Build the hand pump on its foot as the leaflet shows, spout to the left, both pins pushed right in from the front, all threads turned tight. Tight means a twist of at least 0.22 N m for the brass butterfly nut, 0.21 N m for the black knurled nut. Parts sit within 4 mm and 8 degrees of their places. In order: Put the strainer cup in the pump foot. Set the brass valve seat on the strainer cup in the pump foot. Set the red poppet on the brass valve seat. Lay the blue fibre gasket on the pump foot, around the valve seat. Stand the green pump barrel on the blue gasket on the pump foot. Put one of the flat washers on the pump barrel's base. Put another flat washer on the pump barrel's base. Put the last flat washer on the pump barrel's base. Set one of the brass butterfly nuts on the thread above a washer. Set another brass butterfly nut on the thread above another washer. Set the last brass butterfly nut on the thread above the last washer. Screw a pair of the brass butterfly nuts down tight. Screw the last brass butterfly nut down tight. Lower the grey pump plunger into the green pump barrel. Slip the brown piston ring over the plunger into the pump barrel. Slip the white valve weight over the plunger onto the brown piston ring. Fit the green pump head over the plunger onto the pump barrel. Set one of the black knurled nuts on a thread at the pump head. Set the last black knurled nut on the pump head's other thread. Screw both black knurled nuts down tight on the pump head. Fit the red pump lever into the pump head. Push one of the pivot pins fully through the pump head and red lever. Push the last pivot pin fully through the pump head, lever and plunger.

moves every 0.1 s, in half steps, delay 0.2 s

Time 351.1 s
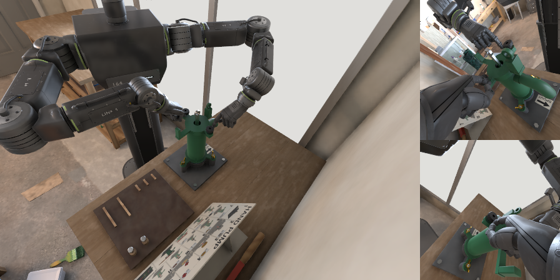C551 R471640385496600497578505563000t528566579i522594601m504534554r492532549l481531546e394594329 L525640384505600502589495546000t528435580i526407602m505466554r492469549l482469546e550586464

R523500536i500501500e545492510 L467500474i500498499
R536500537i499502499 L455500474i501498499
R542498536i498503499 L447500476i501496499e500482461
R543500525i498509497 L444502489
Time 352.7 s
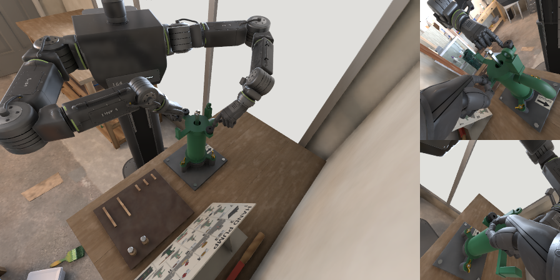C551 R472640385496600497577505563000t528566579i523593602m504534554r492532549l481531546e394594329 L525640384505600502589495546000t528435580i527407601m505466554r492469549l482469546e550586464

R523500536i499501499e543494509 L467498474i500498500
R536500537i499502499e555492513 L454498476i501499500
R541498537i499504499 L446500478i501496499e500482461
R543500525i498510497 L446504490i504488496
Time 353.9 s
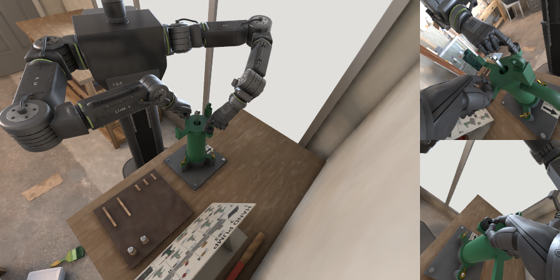C551 R477640388496600497577505563000t528566579i522600598m504534554r492532549l481531546e402594331 L518641382505600502589495546000t528435580i526401599m505466554r492469549l482469546e551584460

R457500498i506493503 L539498497i493507504
R468500516i507494503 L522498482i494506503
R481500528i506493503 L504498472i494505502
R503500534i501498501 L482498471i499502500
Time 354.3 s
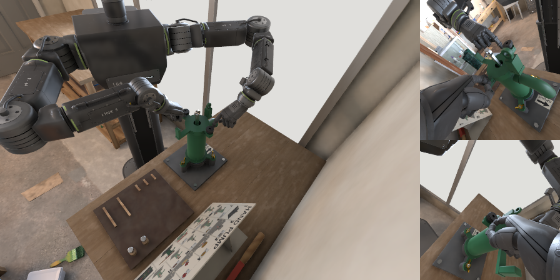C551 R471640385496600497577505563000t528566579i522594601m504534554r492532549l481531546e394594329 L525641384505600502589495546000t528435580i526406601m505466554r492469549l482469546e550586464

R523500536i499500500 L468500472i501499499e501484462
R536500537i499502499 L455500474
R542498536 L446500478
R543500525i500512496 L444502489i503491498
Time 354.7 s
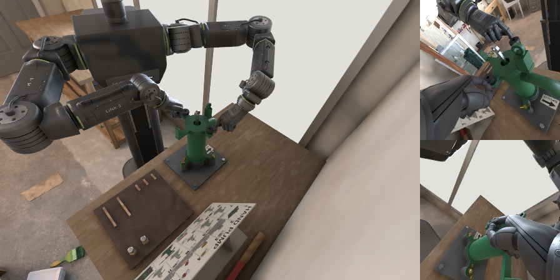C551 R472640390496600496577506564000t528566579i526583605m504534554r492532549l481531546e397594330 L523640379505600502589495546000t528435580i522417604m505466554r492469549l482469546e551584459

R543500509e540492511 L453502505i504490498
R531498490i496508497e514492504 L476500521i505494498
R512498475i495504499e494500499 L493500528i501498499
R485498466i497501500e468502488 L514498531
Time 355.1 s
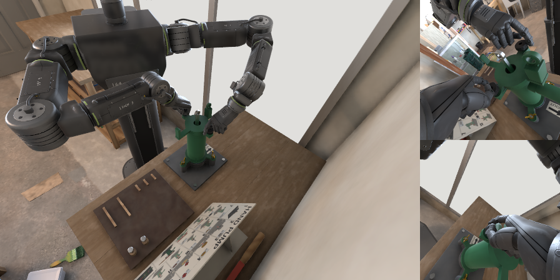C551 R479641393496600496576505564000t528566579i527592602m504534554r492532549l481531546e406594332 L515641377505600503588494546000t528435580i523408602m505466554r492469549l482469546e551583455

R465500464i499498501 L529498530i499502500
R455500465 L540498530
R456498468i501494503 L547498527i500503502
R457498482i505490505 L544498512i497507504e499500518
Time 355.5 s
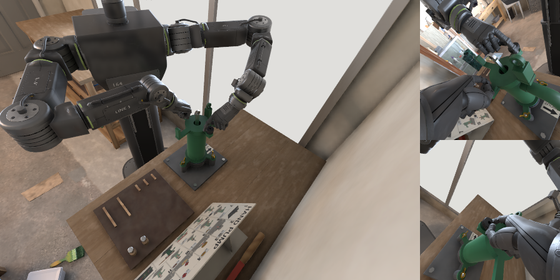C551 R478640389496600497577505564000t528566579i523598599m504534554r492532549l481531546e402594331 L517641381505600502589495546000t528435580i525403600m505466554r492469549l482469546e551584460

R460500498i507494503 L534496497i494507504
R472500505i506494502 L519498490i494507503
Ri502498500 Li494506502
Ri499500500 Li498502501
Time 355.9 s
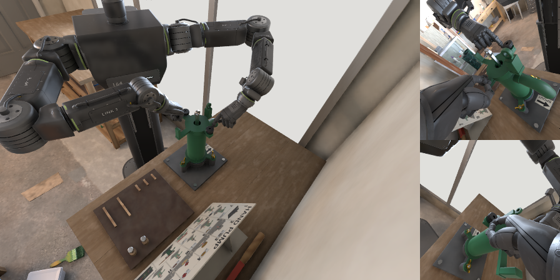C551 R471640385496600496577505563000t528566579i524592602m504534554r492532549l481531546e394594330 L525641384505600502589495546000t528435580i527406601m505466554r492469549l482469546e550585464

Ri499502499 Li500499500
Li501497499
hold
Ri500501500
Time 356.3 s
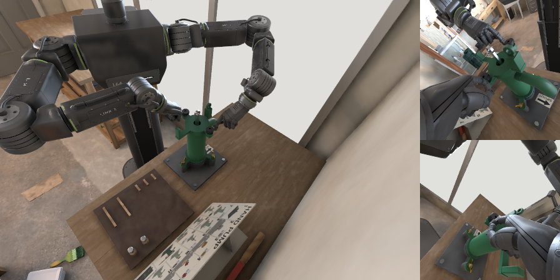C551 R470640385496600497577505564000t528566579i524591602m504534554r492532549l481531546e394594329 L526641383505600502589495546000t528435580i523409603m505466554r492469549l482469546e550585463

R496500502 L497498498
R494500510 L497498489
R494500522 L495498481
R505500531 L482498476
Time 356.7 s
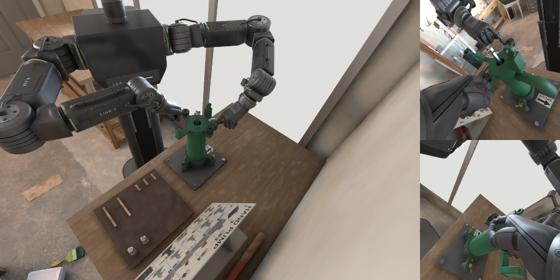C551 R470640385496600497577505564000t528566579i524593602m504534554r492532549l481531546e394594329 L526641383505600502589495546000t528435580i524408602m505466554r492469549l482469546e550585463

R522500534 L467498474
R535500536 L452498475
R542500536 L446498478i501496499
R543500525i500512496 L446502490i503491497
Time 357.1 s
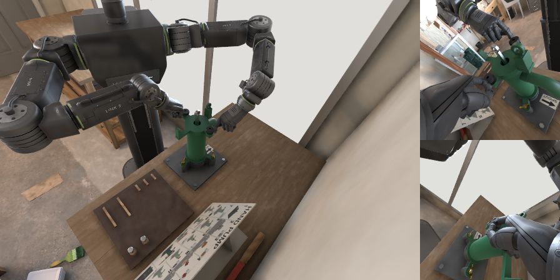C551 R472641390496600496577506564000t528566579i525583605m504534554r492532549l481531546e397594330 L523640379505600502589494546000t528435580i522417605m505466554r492469549l482469546e551584459

R543500509i496514496 L455502506i505490497
R531498490i493508497 L475500520i504493497
R513500477 L493500528i502496499
R487498467i499500500 L513498530i501499500
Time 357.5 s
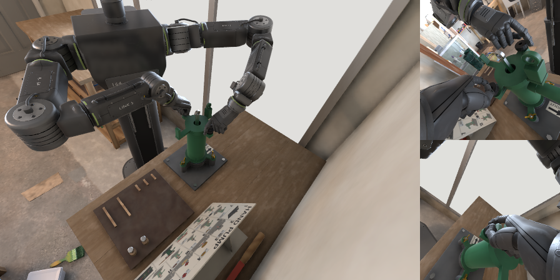C551 R479641393496600496576505564000t528566579i526593602m504534554r492532549l481531546e405594332 L515641377505600503588494546000t528435580i523409602m505466554r492469549l482469546e551583455

R466498462i501498501 L529498530i500501501e498506536
R456498463 L539498529
R455500470i502496502 L545498526i499504502
R455500481i505492504 L546498513i496507503
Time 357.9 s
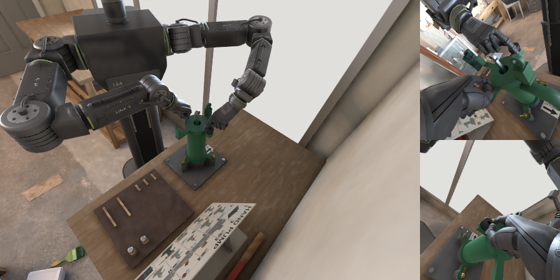C551 R478640388496600497577505563000t528566579i522600599m504534554r492532549l481531546e402595331 L518641382505600502589495546000t528435580i526400599m505466554r492469549l482469546e551584460

R457500498i507494503 L540498498i494507503
R468502516i507493503 L523500481i493507503
R481502528i506495502 L503500471i494506502
R503500534i500498500e528490504 L482498471i499502501
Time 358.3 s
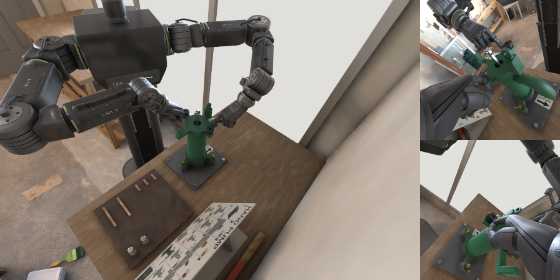C551 R472640384496600497578505563000t528566579i521595601m504534554r492532549l481531546e394595329 L525641384505600502589495545000t528435580i528406601m505466554r492469549l482469546e550585464

R521500535i499501499e543492509 L467498474i500499500e503496479
R536500537 L456498477i501498499e500484463
R542498536i498504499 L447500476i502496499
R543498525i497509498 L445502487i504490497
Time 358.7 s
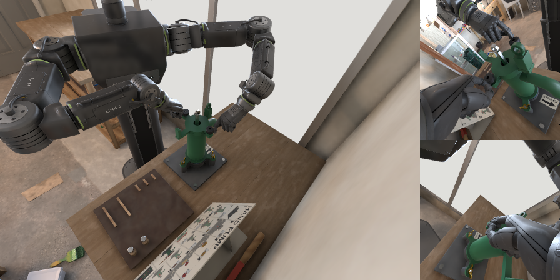C551 R472641390496600496577506564000t528566579i526584604m504534554r492532549l481531546e397594330 L523641379505600502588495546000t528435580i522417605m505466554r492469549l482469546e551584459

R542498508i495513496 L452502503i505488497
R528498488i494508498 L472500521i506492497
R511498474i496505498 L492498530i502496498
R487500467i499500500 L513498533i500499500
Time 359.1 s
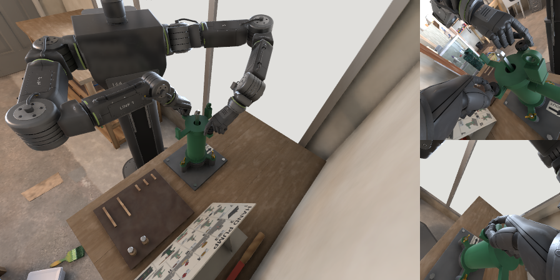C551 R479641393496600496576506564000t528566579i525592602m504534554r492532549l481531546e406594332 L516641377505600503588494546000t528435580i524409602m505466554r492469549l482469546e551582455

R468500463i501497501 L530498531
R458500464 L541498528i499502501
R454498467i502496502 L546500524i499504502
R454498480i503492503 L546498513
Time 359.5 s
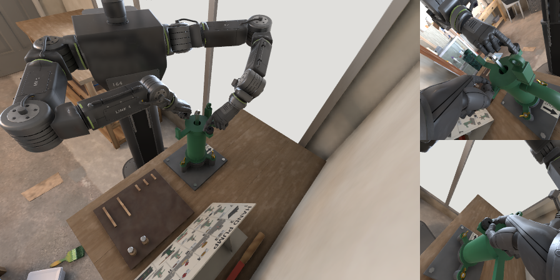C551 R478641388496600497577505563000t528566579i521600599m504534554r492532549l481531546e402594331 L518641382505600502589495546000t528435580i526400599m505466554r492469549l482469546e550584460

R457500498i505493503 L539498497i493508504
R468502516i506493503 L523498481
R485500526i504497501 L505500471i494507503
R505500531i501500500 L483500469i499502500
